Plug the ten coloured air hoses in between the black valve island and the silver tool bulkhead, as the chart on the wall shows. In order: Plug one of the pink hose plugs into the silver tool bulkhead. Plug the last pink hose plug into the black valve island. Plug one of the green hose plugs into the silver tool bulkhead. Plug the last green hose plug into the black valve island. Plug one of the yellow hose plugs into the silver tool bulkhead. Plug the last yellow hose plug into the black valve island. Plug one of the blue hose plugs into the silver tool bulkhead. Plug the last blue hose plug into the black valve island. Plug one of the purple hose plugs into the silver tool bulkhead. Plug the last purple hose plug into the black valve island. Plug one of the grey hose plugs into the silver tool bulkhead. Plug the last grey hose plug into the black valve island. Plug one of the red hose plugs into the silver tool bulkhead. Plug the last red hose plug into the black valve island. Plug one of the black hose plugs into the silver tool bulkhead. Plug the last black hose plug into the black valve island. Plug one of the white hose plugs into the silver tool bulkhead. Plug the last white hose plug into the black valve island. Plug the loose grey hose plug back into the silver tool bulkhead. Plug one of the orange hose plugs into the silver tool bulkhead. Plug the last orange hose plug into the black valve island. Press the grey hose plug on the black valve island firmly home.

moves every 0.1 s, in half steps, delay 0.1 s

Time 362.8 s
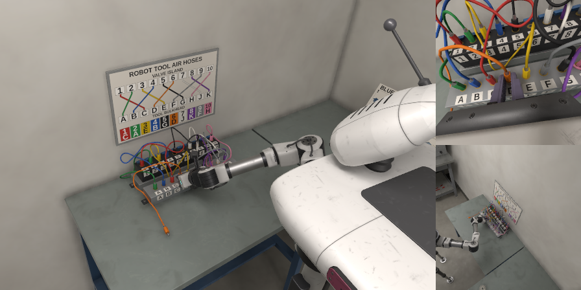C537 R473744516453559566581500559012e587680484

hold
hold
hold
hold
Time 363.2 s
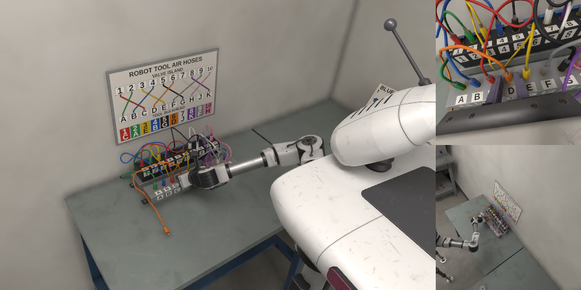C537 R473744516453559566581500559024e587680484

R509484485498500500500
R516464469494502500500
R521440449486502495500e514438491
R518428433477504487500
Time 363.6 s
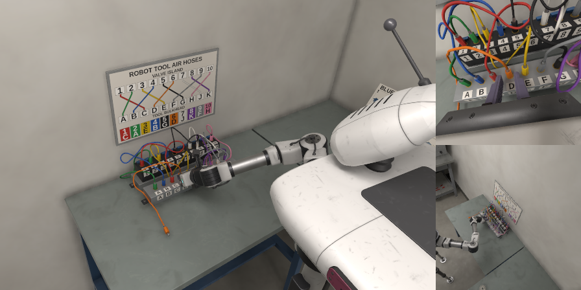C537 R476739511453561564581501558024e589677484

R505438420467506478500
R491462412458508472500
R475490405450508467500
R466512400444508465500
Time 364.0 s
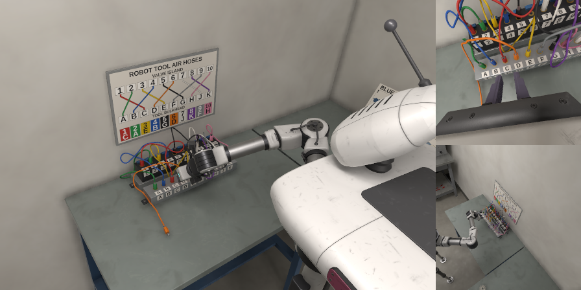C537 R477728495467581548584502554024e585662482

R460528398440510465500
R460538398438510465500
R462542400440508467500
R465542408444508471500
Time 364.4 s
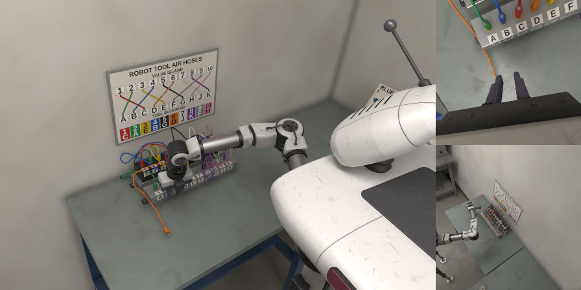C537 R469734473493599510588501548024e565664483

R472536425457508478500
R481526447469506486500
R490512472484502493500
hold
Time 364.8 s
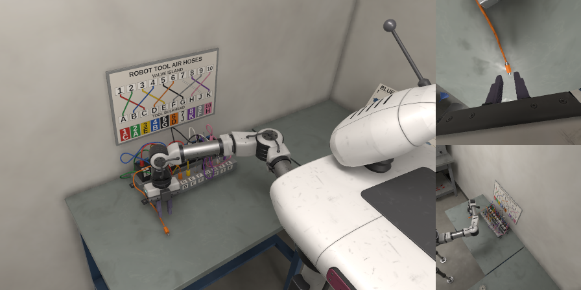C537 R464740459508598482590501543024e550674482

hold
hold
R502516498488500495500
R504530494475502489500
R504546492465502484500
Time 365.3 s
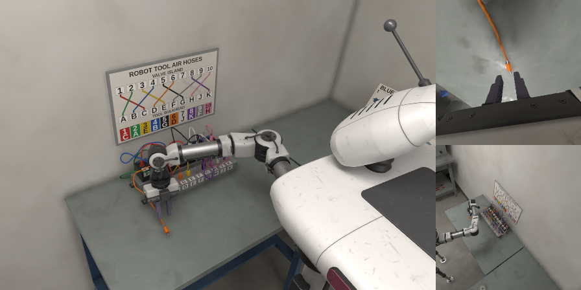C537 R464741459509597478590501544024e548676482

R503552490463500482500
R503550490469500484500
R504544494479500489500
R502534498488500495500
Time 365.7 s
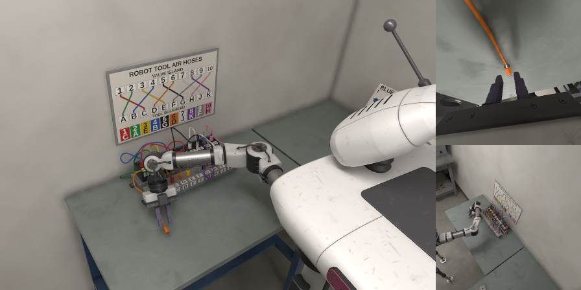C537 R465751457520587456590501543024e543688480

R500524500494500498500
R500512500
R500504500
hold
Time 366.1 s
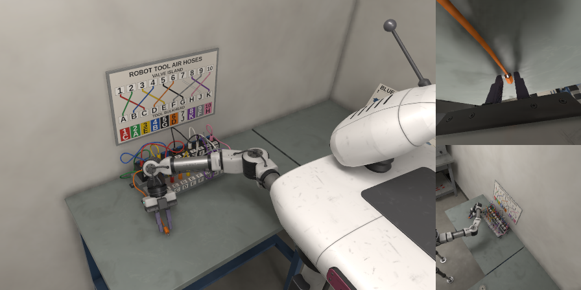C537 R465757457523584450590501543024e541692479

hold
R500500500500500500476
hold
hold
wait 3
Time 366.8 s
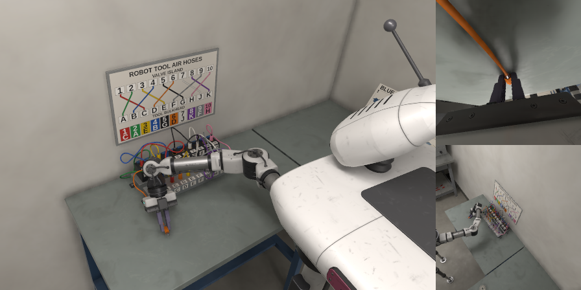C537 R465757457522584451590501543013e541692479

hold
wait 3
R500478500502500500500
R500452504508500504500
R503424514519498509500
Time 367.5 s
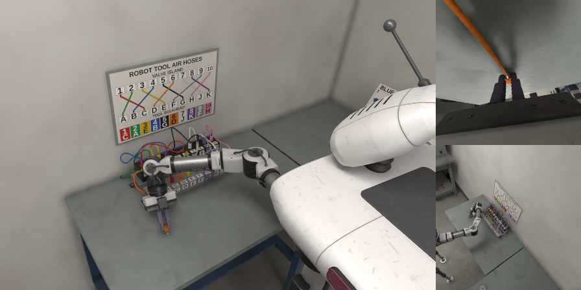C537 R465754457522585452590501543013e541691479

R506410528527496513500
R509412558537494518500
R515426585543494522500
R524436603548494525500
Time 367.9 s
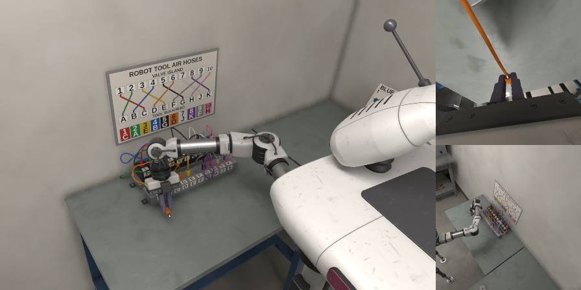C537 R466736465513595472589501546013e548677482

R536440604552494527500
R551438593554494529500e612442502
R567436580556494531500
R570438574556494531500
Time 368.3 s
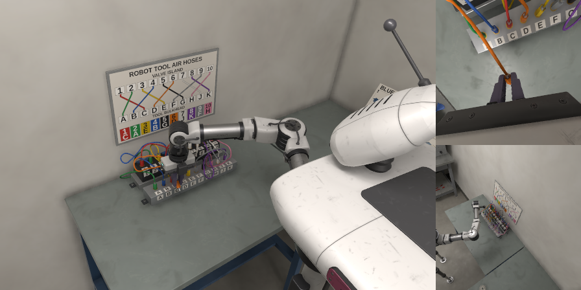C537 R475723486493599509587502550013e566663483

R564440574552494529500
R539448588544494528500
R512456605537496524500
R489464619533496520500
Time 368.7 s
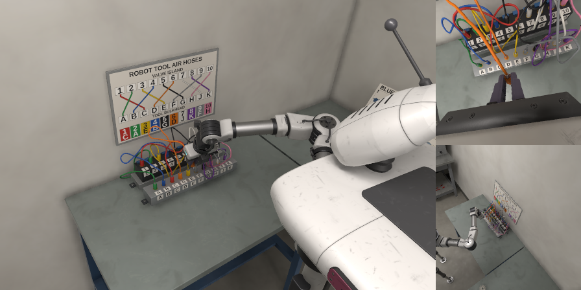C537 R485712504471586541584502554012e591656479

R477468625529498518500
R473472628527498518500
R471478624527496518500
R468500612527496517500
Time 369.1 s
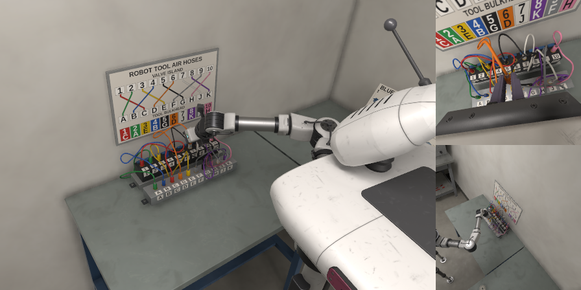C537 R480705530460571557583502556012e594659480

R465526596525496517500
R470554570521498515500
R475570546517498511500
R483574525e486560509
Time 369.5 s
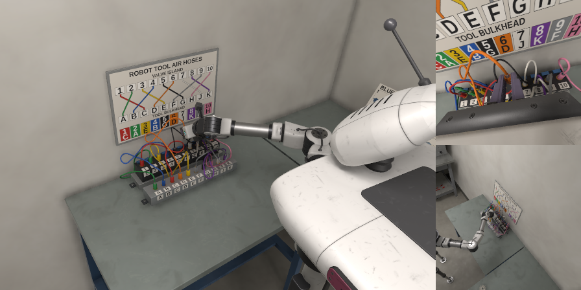C537 R474711547451557566581502558012e590670483

R491568511504500504500e492548504
R496550502
R498538500
R498518500500500500500
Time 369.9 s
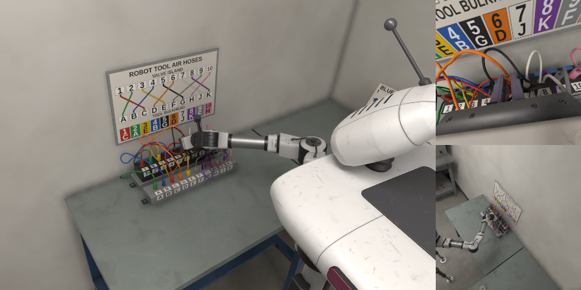C537 R472723550449553568581502559012e588681484

R500508500
hold
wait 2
R500502500
R500508502
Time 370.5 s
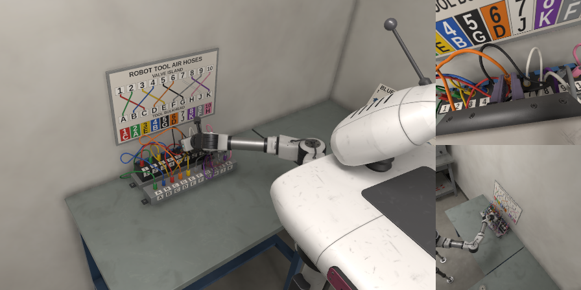C537 R472725550450553568581501559012e588683484

R500516504
R500520504
R500522502
R500524500
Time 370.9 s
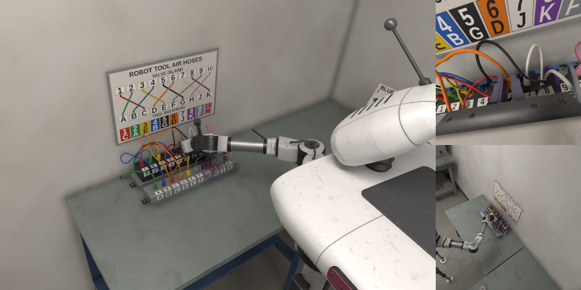C537 R472728550450553568581501559012e588685484

R500524500e498510500
R500516500
R500512500500500500500
R500510500
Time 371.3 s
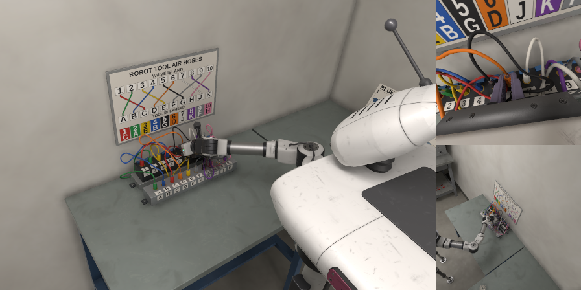C537 R472731550449552569581501559012e588687484

hold
hold
R500518500
R500532500
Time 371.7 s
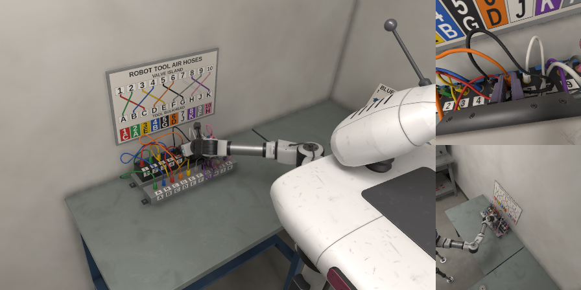C537 R472732550449552569581501559012e588687484

R500540500
R500546502
hold
R500538500
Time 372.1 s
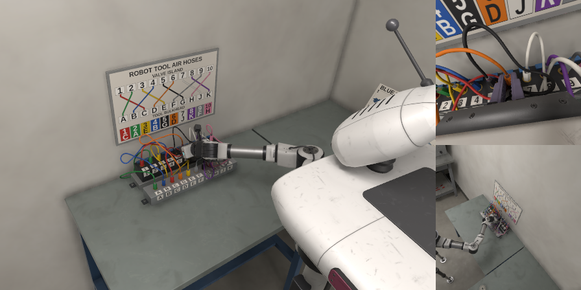C537 R472733550449550570581501559012e588690484

hold
hold
R500518500
R500500500e496480502
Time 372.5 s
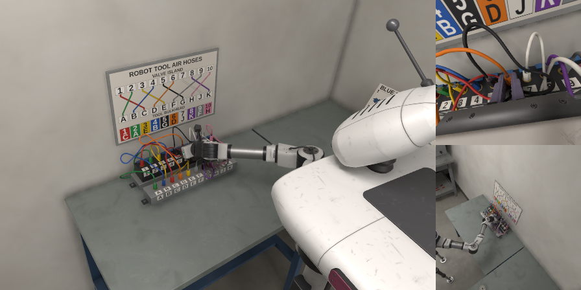C537 R472733550448550570581501559012e588691484

R500496500e496480502
Re500490500
hold
hold
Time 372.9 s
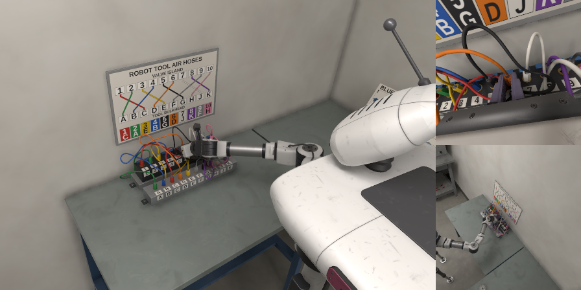C537 R472733550450553568581501559012e587688484

hold
R500498500500500500512
R500500500
hold
hold
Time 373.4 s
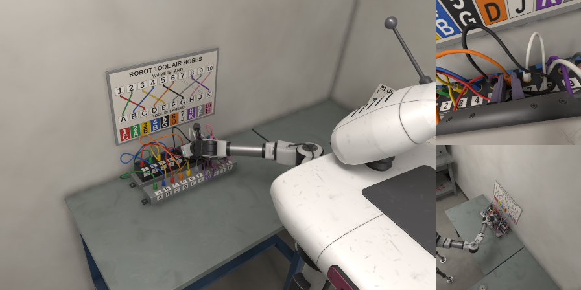C537 R472733550450553568581501559019e587688484

R500504500
hold
hold
hold
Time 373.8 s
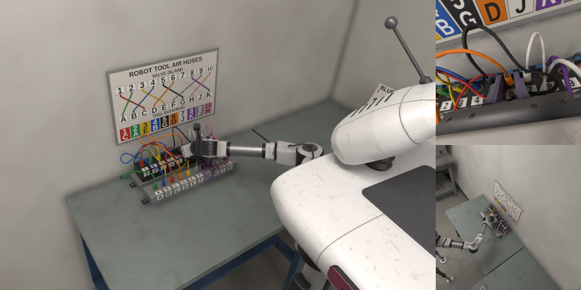C537 R472733550450553568581501559024e587688484

hold
R508490492
R515478479
R524462467500500500500
R530450458498500498500
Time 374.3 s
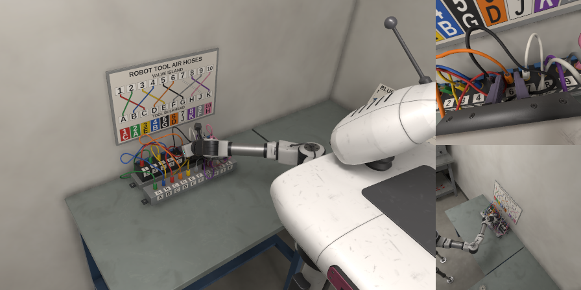C537 R474731548450553568581501559024e590687483

R533440454494500496500
R533434452492500494500e533430488
R532432456490500493500e531418484
R530430462487500491500
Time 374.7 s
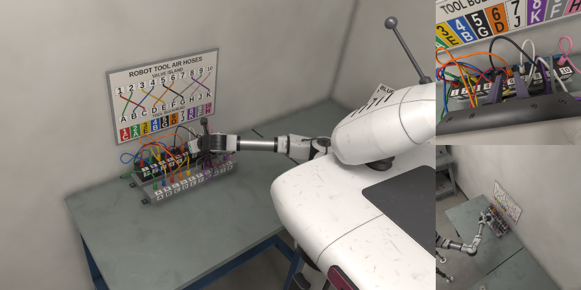C537 R480719539451556566581502559024e598677482

R530428472485500491500
R533430482485500491500
R538446502485498491500
R541464524487498491500
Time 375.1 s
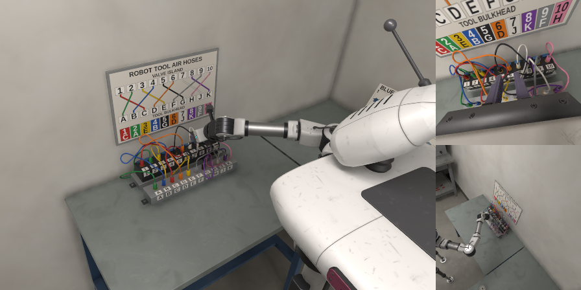C537 R487704533455565561581502558024e602662478

R547484545489498491500
R551498559490498493500
R554506563492496494500
R552508561494496496500
